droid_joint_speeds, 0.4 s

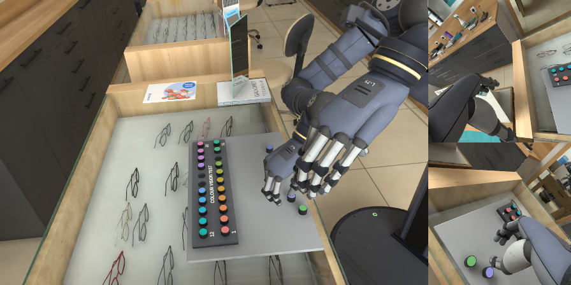R joints 44 21 -53 109 17 -96 55, 541 -60 860, 2 0 -100, 100 0 2, 27, tips 15 26 125, 23 67 126, 6 68 125, -10 41 66, -21 39 60. L joints 93 30 -65 94 62 -97 56, 600 112 1116, 0 0 -100, -100 0 0, 96, tips 15 12 123, 21 -106 124, 4 -106 125, -13 -107 122, -28 -104 102. Torso joints 648. Base. Camera 886 356 1435, -32 -73 -61, -88 46 -9

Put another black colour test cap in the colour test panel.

[-0.12, -0.09, -0.15, 0.14, -0.15, -0.07, 0.10, 0.71, 0.000, 0.000, 0.000, 0.000, 0.000, 0.000, 0.000, 0.000, 0.000, 0.000, 0.000, 0.000, 0.000, 0.000, 0.000, 0.00, 0.00, 0.00, 0.00, 0.00, 0.00, 0.00, 0.00, 0.000, 0.000, 0.000, 0.000, 0.000, 0.000, 0.000, 0.000, 0.000, 0.000, 0.000, 0.000, 0.000, 0.000, 0.000, 0.000, 0.000, 0.000, 0.000]
